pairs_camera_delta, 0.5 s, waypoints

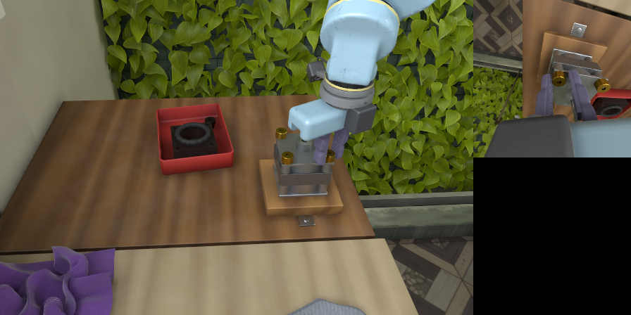R 145 -11 581, -1 78 63, -88 30 -37, 21. Camera 463, 1 -77 -63

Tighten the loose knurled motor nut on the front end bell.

position x=+0 y=+2 z=-3 rotation rx=-0.1 ry=+20.7 rz=+16.9 grip=-21
